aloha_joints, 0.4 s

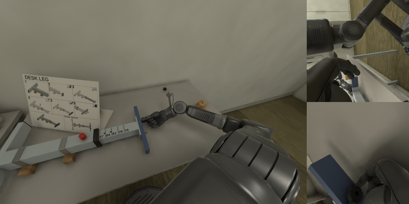R joints -8 60 -7 110 100 -44 100, 406 -247 59, 33 94 0, 30 -11 -95, 13, tips 13 29 124, 16 68 125, 6 44 69, -10 42 62, -21 41 56. L joints -49 60 60 111 -46 104 31, 215 391 174, 49 -57 -66, 77 64 1, 81, tips 15 2 124, 23 -94 125, 6 -95 125, -10 -41 66, -22 -40 59. Torso joints 285. Base. Head -37 42. Camera 78 -50 579, 56 -45 -70, -61 -79 3
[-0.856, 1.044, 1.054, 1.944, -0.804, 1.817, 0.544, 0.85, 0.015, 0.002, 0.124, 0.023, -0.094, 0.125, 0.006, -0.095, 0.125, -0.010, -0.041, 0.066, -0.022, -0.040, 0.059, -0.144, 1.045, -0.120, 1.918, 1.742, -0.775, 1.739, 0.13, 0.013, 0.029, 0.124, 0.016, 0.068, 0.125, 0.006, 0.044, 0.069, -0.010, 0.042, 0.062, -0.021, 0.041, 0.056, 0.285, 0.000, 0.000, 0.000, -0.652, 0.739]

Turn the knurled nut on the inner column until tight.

[-0.856, 1.045, 1.053, 1.944, -0.804, 1.816, 0.544, 0.85, 0.015, 0.002, 0.124, 0.023, -0.095, 0.125, 0.006, -0.096, 0.125, -0.010, -0.041, 0.066, -0.021, -0.040, 0.058, -0.144, 1.045, -0.119, 1.916, 1.743, -0.775, 1.739, 0.21, 0.014, 0.023, 0.124, 0.016, 0.072, 0.125, 0.006, 0.044, 0.069, -0.010, 0.042, 0.062, -0.021, 0.041, 0.056, 0.285, 0.000, 0.000, 0.000, -0.652, 0.739]
